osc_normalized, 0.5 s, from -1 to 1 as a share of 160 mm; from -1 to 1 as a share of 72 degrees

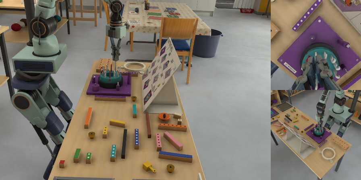R 404 34 162, 0 0 -100, 86 -50 0, 4. Base. Camera 488 -1375 686, 2 89 -46, 100 0 4

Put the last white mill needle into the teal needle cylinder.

[-0.002, -0.002, -0.223, 0.000, 0.000, 0.000, 1.00, 0.000, 0.000, 0.000]
